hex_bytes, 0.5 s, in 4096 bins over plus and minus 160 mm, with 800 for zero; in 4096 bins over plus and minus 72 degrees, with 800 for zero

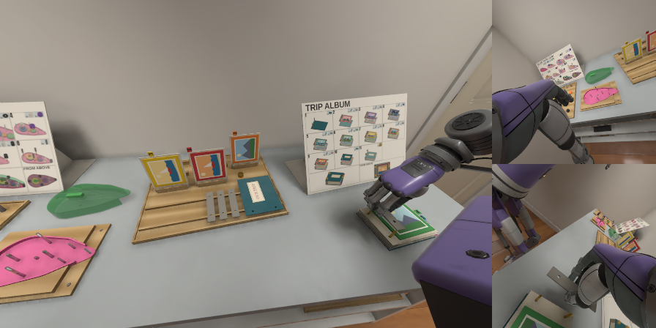R 342 351 259, -5 100 0, -97 -5 -23, 18, tips 15 30 125, 21 64 125, 4 63 125, -13 61 122. L -423 89 -107, 0 100 0, 49 0 -87, 96, tips 15 12 123, 21 -106 124, 4 -106 125, -13 -107 122. Base. Head -29 39. Camera 451, 0 63 78, 100 0 0

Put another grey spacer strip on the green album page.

84E72D917800800800F63800800800800800800800800800800800800800800800800800800000800800800800800800800800800800800800800800800800800
